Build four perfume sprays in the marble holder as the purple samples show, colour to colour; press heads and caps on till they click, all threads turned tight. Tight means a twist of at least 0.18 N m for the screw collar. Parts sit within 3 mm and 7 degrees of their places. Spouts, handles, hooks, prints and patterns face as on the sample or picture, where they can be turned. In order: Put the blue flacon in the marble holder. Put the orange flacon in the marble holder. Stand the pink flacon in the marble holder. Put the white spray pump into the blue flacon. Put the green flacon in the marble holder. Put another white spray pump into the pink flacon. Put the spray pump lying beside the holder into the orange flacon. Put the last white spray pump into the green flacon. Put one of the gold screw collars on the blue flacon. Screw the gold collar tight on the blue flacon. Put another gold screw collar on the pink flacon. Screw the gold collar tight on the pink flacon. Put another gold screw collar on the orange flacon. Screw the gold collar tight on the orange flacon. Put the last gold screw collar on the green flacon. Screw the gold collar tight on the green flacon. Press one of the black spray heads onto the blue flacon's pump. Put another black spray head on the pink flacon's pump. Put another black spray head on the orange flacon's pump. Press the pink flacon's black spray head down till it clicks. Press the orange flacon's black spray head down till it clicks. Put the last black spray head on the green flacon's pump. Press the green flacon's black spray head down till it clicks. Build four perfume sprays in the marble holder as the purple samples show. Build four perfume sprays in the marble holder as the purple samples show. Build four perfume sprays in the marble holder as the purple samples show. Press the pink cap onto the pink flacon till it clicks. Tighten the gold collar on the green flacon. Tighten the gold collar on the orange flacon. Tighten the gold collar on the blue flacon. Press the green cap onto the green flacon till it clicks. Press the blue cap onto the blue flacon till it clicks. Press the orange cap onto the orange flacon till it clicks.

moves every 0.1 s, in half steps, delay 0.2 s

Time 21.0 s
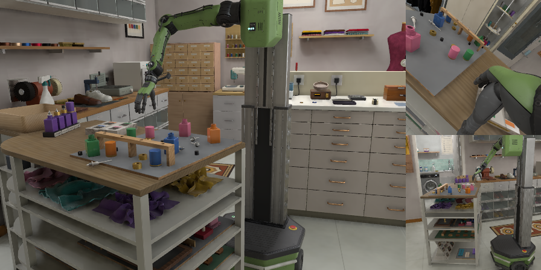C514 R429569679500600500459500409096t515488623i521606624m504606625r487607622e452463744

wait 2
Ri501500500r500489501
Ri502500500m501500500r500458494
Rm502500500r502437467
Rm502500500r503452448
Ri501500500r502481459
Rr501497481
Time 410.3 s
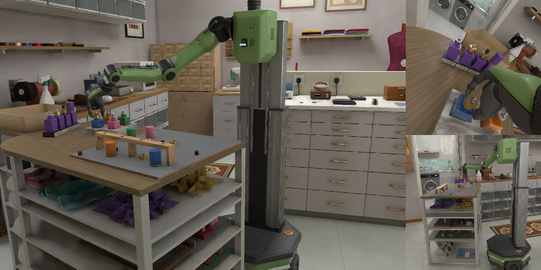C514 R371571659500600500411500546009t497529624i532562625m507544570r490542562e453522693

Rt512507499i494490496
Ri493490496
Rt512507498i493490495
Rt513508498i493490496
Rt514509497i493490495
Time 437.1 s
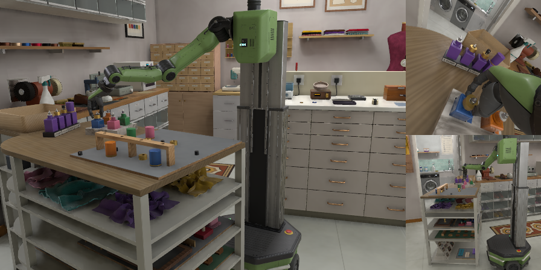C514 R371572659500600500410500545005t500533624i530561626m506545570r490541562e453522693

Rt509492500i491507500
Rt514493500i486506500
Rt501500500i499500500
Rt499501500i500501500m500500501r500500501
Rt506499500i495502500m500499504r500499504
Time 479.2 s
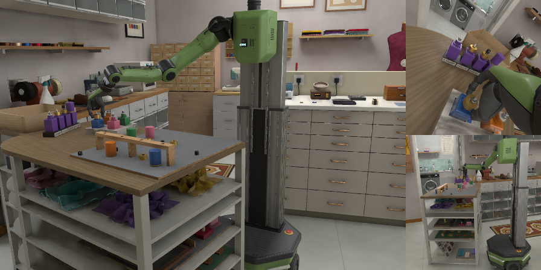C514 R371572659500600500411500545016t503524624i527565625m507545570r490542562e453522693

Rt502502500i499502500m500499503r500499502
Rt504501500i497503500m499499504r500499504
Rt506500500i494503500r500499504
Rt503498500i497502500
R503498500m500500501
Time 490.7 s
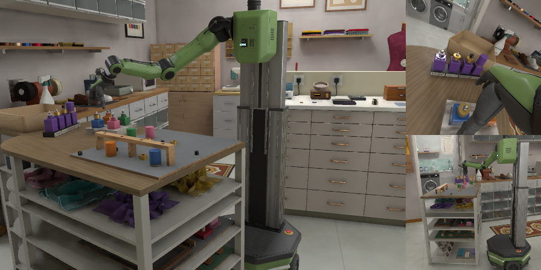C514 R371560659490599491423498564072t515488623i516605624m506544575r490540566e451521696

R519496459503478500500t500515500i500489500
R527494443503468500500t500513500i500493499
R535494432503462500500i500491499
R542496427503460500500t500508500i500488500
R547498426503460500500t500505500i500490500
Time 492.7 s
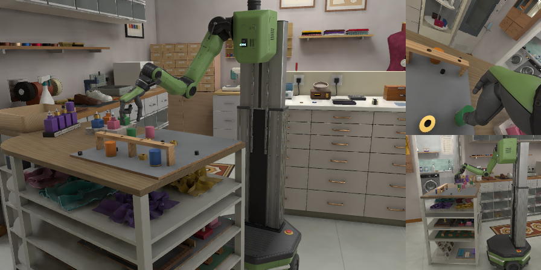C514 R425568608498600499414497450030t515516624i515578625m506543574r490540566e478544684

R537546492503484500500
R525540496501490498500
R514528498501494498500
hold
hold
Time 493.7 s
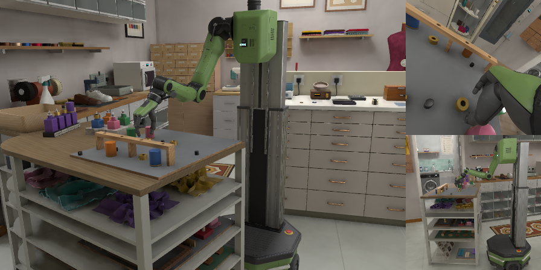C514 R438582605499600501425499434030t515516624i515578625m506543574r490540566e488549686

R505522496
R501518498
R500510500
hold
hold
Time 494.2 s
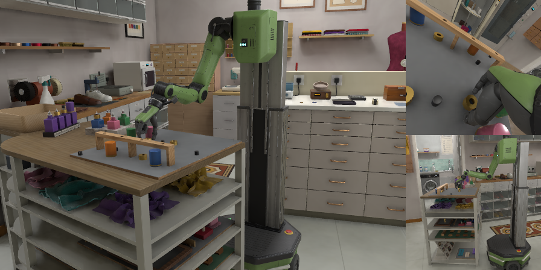C514 R440588603500600500426500433030t515516624i515578625m506543574r490540566e490550685

hold
Rt500510500i500492500
Rt500513500i500489500
Rt500513500i500489500
Rt500506500i500492500
Rt501503499i501497499m500500499r500500499
Rt501508497i502492497m500500497r500500497
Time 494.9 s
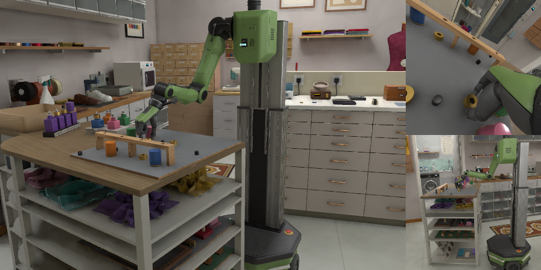C514 R440588603500600500426500433015t515527625i515569625m506543574r490540566e490550685

Rt501512496i502489497
Rm500500497r500500497
Rm500500497r500500497
Ri501488497m500500497r500500497
Rt501507498i501492498m500500497r500500497
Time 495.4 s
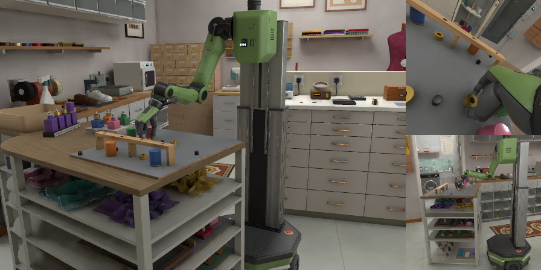C514 R440588603500600500426500433013t515528624i516568625m506543571r490540563e490550685

Rt500503499i500496499m500500497r500501497
Rm500500497
R497492500500502500500m500501498r500501499
R489478502500506500500
R478462507500510500500
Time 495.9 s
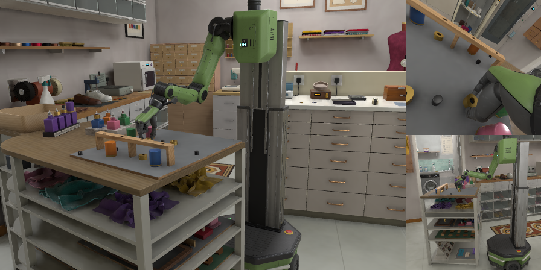C514 R440588603500600500426500433014t515527624i515568625m506544566r490541558e490550685

R468448512500516500500
R457438519500522500500
R444434527497528500500
R438440537498534499500
R433448544498536499500
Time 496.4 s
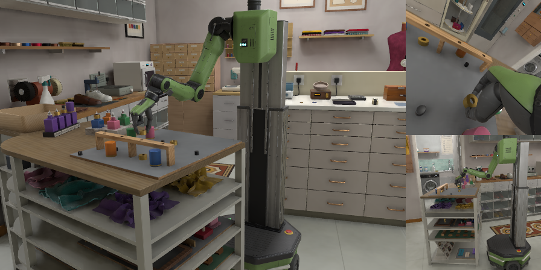C514 R433578606500600500419500441014t515527624i515568625m506544565r490542558e485547685

R434456546500538500500
R434464549500538500500
R439470553500538500500
R444474556500538500500
R447476558500538500500
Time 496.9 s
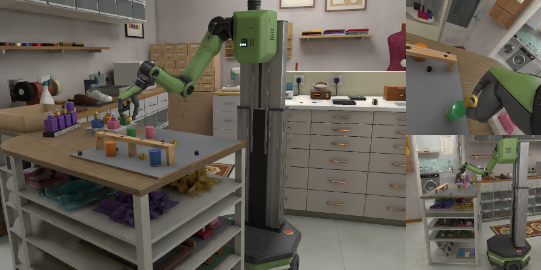C514 R417566616501600498405500469014t515527624i515568625m506544565r490542558e473541687

R450480561501538498500
R454484563503538500500
R458488563503538500500
R462492561502536501500
R469496559502536501500
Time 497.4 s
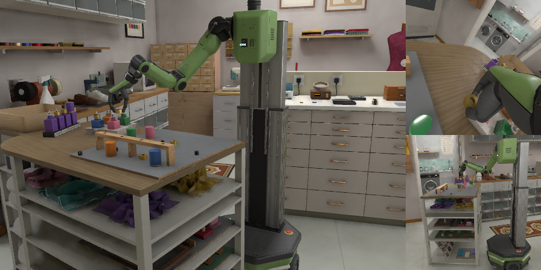C514 R404560631501600499400501503014t515527624i515568625m506544565r490542558e464535692

R474500555502532501500
R477504550503528500500
R482508543503524500500
R486510537502522501500
R490510532502518501500
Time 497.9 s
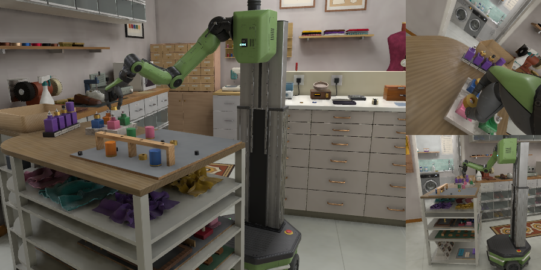C514 R396560645500600500405500532014t515527624i515568625m506544565r490542558e459531697

R492508526502514501500
R495504518502508501500
hold
hold
hold
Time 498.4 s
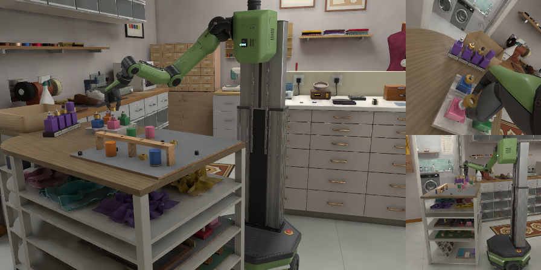C514 R393562652499600501411499545014t515527624i515568625m506544565r490542558e458530700

R501506496498500499500
R497512493
R497516493
R498516496498498499500
R501516498500498500500
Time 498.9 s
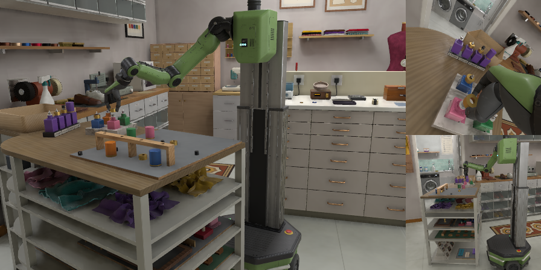C514 R393563652500600500411500546014t515527624i515568625m506544565r490542558e458530699

R502514501499498502500
R502508501499498502500
R500504500
hold
hold
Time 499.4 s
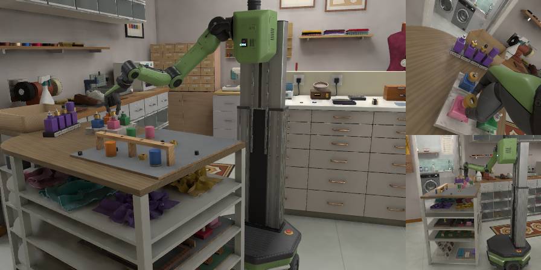C514 R393567651500600500410500544014t515527624i515568625m506544565r490542558e459531700

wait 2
R503502500
R501504498500498500500
R501508498
R500510500500498500500
R500512500500498500500
R500510500500496500500
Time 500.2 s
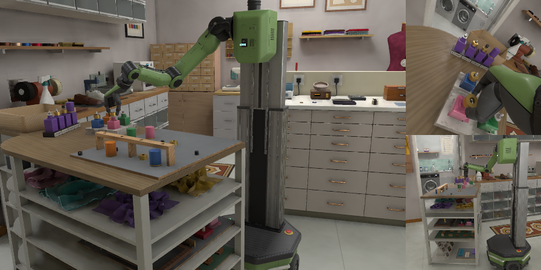C514 R393568651500600500410500543014t515527624i515568625m506544565r490542558e460531700

R500508500
Rm500500501r500500501
Rt501502500
hold
hold
Rt500501500i500499500
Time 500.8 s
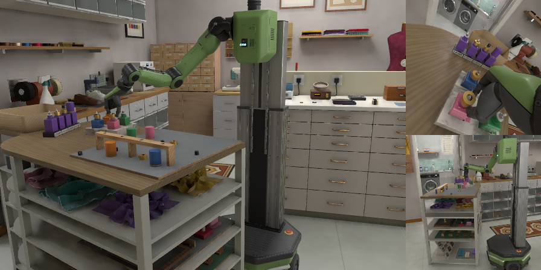C514 R393570651500600500409500542010t515530623i515566624m506544566r490542559e460532701

Rt500499500i500501500
Rt500497500i500502500
Rt500496500i500503500
hold
hold
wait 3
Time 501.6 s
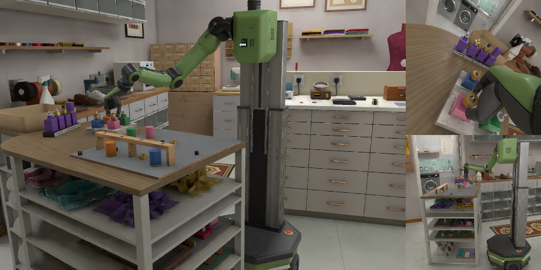C514 R393570651500600500409500542016t514526623i515570625m506544566r490542559e460532700

R500496500
R498492499
hold
R498496499
hold
hold
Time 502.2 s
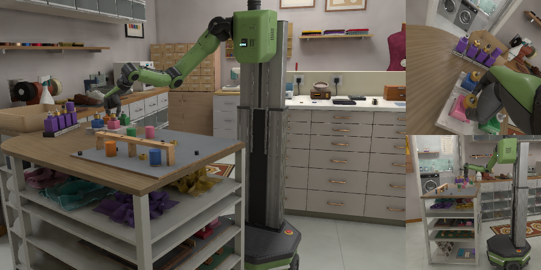C514 R393569651500600500409500542017t514526623i515570625m506544566r490542559e460532700

hold
Rt501502501i500498501m500499508r500498507
hold
Rt501503501i500496501
Rt500501500i500498500
Rt501505498i501494498r500501499
Rt501509497i501490497m500500497r500500497
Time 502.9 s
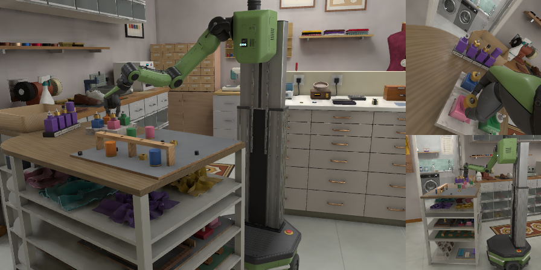C514 R392569651500600500409500542015t515527625i515569626m507543574r490540566e460532700

Rt501511497i501489497r500500497
Rm500500497r500500497
Rm500500497r500500497
Rm500500497r500500497
Rm500500497r500500497
hold
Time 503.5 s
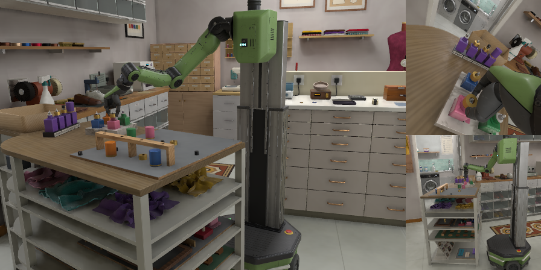C514 R392569651500600500409500542013t515528624i515567625m507544569r490540561e460532700

Rm500500497r500501498
hold
Rm500500497r500501498
hold
hold
Rt501507498i501494498m500500502r500500502
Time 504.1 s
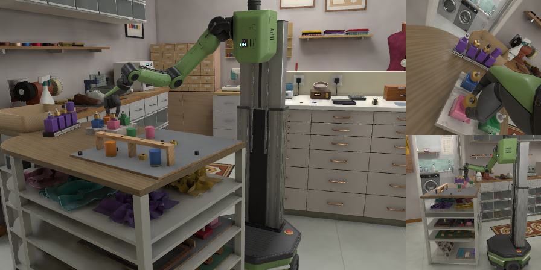C514 R392569651500600500409500542013t515528624i515567625m507544564r490541557e460532700

Rt500496500i500504500m500500503r500499503
Rt498495500i502505500m500500504r500499503
Rt492497500i507502500m500500503r500499502
Rt486502500i513498500m500500502r500500502
Rt485507500i515493500m500500502r500500502
Rt490509500i510492500
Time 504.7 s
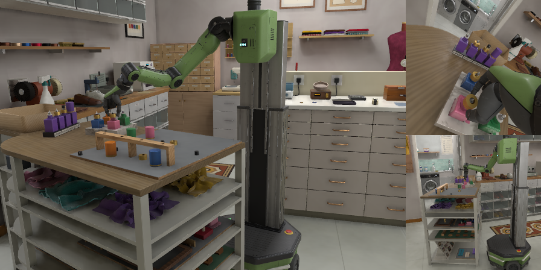C514 R392569651500600500409500542019t510524624i520571625m507543568r490540560e460532700

Rt499510500i501491499r500500501
Rt507512499i494488497m500500501r500500501
Rt511513498i492486496
Rt512508499i494490497m500500501r500500501
hold
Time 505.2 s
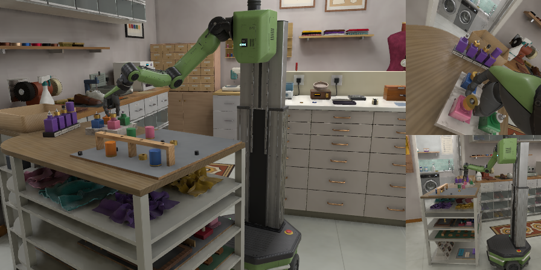C514 R392569651500600500409500542002t500535624i530560625m507543570r490540562e460532700

Rt512507499i494490497m500500501
Rt512508498i493490496
Rt513509497i493490496
Rt513510496i493489495
Rt512512496i494489496r500500501
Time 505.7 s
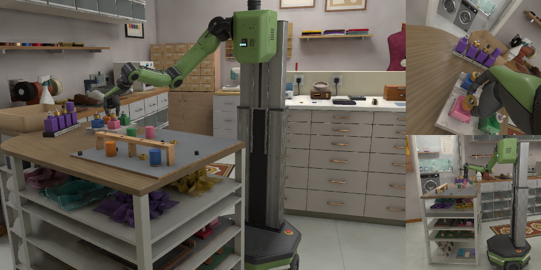C514 R392569651500600500409500542007t505531624i525563626m507543571r490540563e460532700

Rt510513496i495488496
Rt509514496
Rt502498500i498502500
Rt500495500i499505500
Ri500506500
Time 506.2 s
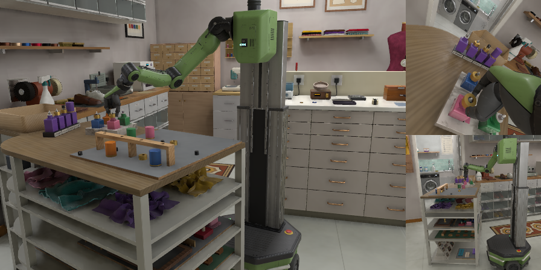C514 R392569651500600500409500541011t516528624i515566625m507543571r490540564e460532700

R500500500t495497500i505503500
Rt489501500i511499500
Rt484506500i514494500
Rt486508500i512493500
Rt495509499i505492499
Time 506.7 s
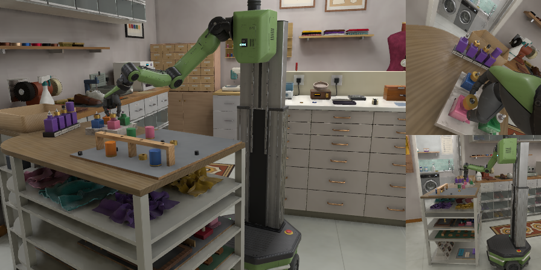C514 R392569651500600500409500542017t507524624i524570625m507543571r490540564e460532700

Rt505511499i497489498
Rt511513498i493486496
Rt512508499i494489497
Ri494490497
Rt511508499i493490497
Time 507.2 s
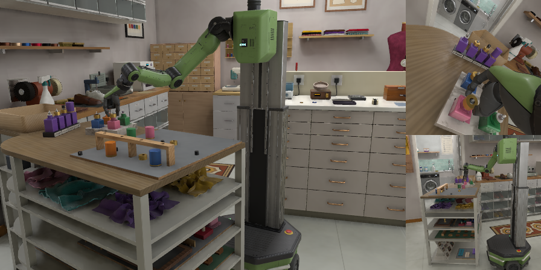C514 R392569651500600500409500542002t500535624i530560625m507543571r490540564e460532700

Rt512508498i493490496
Rt512509497i493490495
Rt513510496i493489495
Rt512512496i493489496
Rt511513496i494488496
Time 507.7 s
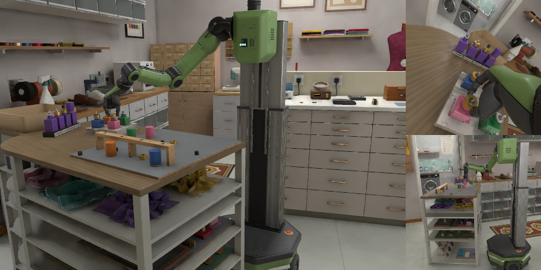C514 R392569651500600500409500541009t506530624i524564625m507543571r490540564e460532700

Rt509514496
Rt503500499i497501500
Rt501497499i499504500
Rt500495500i500505500
R501500498t497497500i502504500
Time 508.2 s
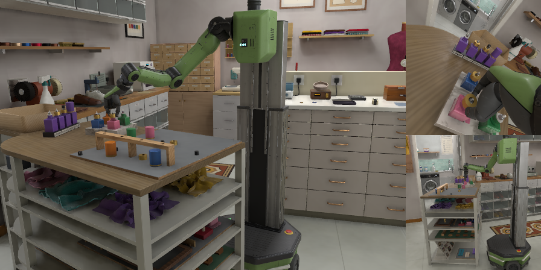C514 R392569651500600500409500541014t515527624i515567625m507543571r490540564e460532700

Rt491500500i508501500
Rt486504500i514496500
Rt485508500i514493500
Rt491508500i508492500
Rt501510500i500490499
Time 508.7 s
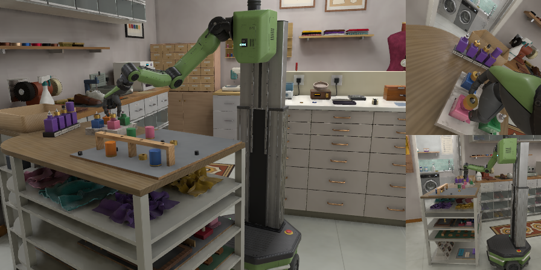C514 R392569651500600500409500541016t503526624i527569625m507543571r490540564e460532700

Rt509513499i494487497
Rt511513498i493486496
Rt511508499i494490497
Rt511507499
Rt512507498i493490496
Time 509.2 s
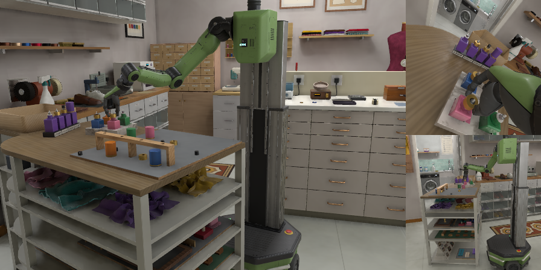C514 R392569651500600500409500542002t501535624i530561625m507543571r490540564e460532700

Rt512508498i492490496
Rt512510497
Rt512511496i493489495
Rt512513496i494488496
Rt511514496
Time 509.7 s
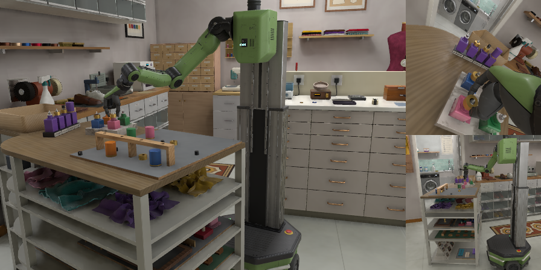C514 R392569651500600500409500541010t507529624i523564626m507543571r490540564e460532700

Ri498487496
Rt502499499i498502499
Rt500495499i499505499
R500500500t498495500
Rt494498500i506502500
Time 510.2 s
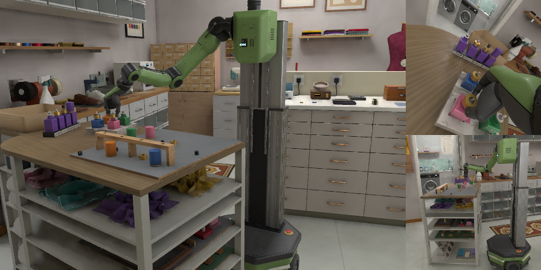C514 R392569651500600500409500541014t516527624i515568625m507543571r490540564e460532700

Rt487502500i512498501
Rt484507500i515494501
Rt488509500i511492500
Rt497510500i503491499
Rt506512499i496488497
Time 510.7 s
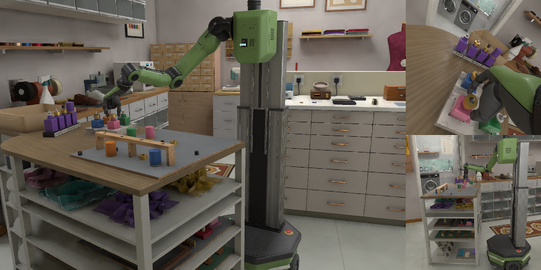C514 R392569651500600500409500542013t500527624i530567626m507543571r490540564e460532700

Rt511513498i493486496
Rt512508499i494490497
Ri493490497
Rt511507499i493490496
Rt512508498i493490496
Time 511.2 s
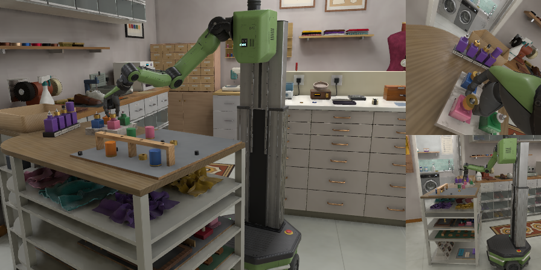C514 R392569651500600500409500542003t501535624i530561625m507543571r490540564e460532700

Rt512509497i493490496
Rt513511496i493489495
Rt513512496i494488496
Ri495488496
Rt509514495
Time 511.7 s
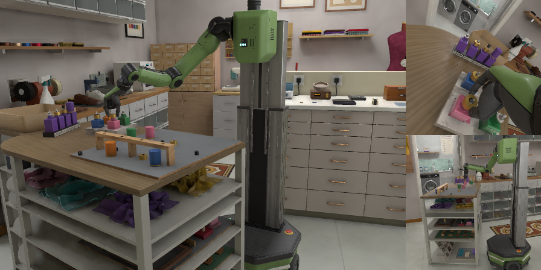C514 R392569651500600500409500541011t509529624i521565625m507543571r490540564e460532700

Rt502499500i497501500
Rt500496500i499504500
Rt499495500i500505500
Rt496497500i504503500
Rt490500500i510500500
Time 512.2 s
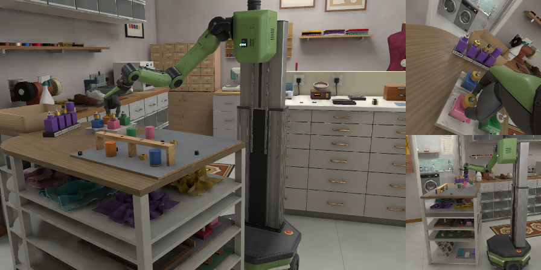C514 R392569651500600500409500541016t515525624i515569625m507543571r490540564e460532700

Rt485505500i514495500
Rt485508500i513493500
Rt493509499i506492499
Rt503511499i499490498
Rt510513498i493487497
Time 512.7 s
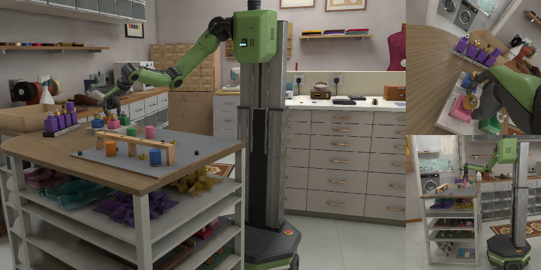C514 R392569651500600500409500542011t498529625i532565625m507543571r490540564e460532700

Rt510512498i493487496
Rt511507499i494490497
Rt511507499i493490496
Rt512507498
Rt512509498i493490496
